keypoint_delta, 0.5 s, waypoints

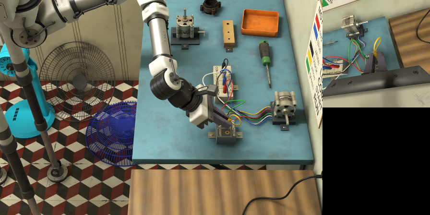R 138 1155 979, 74 68 -1, -2 1 -100, 10. Camera 1238, -3 74 67, 100 4 0

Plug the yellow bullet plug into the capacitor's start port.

R496513501507493488507493507
